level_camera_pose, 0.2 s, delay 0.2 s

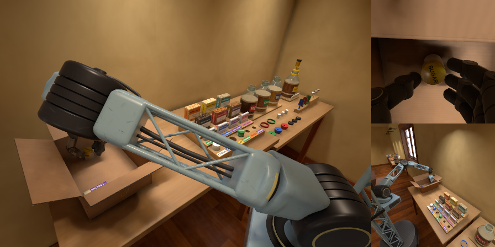R -409 609 680, 1 100 0, 75 -1 66, 39, tips 0 -32 175, 30 31 178, 0 30 178, -30 31 178. Base. Camera 667, 3 54 84, 100 -5 0
R398652420501600500575499566039t500500500i500500500m500500500r500500500 B500500500

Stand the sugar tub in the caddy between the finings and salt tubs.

R398652420501600500575499566034t500503500i500497500m500496500r500497500
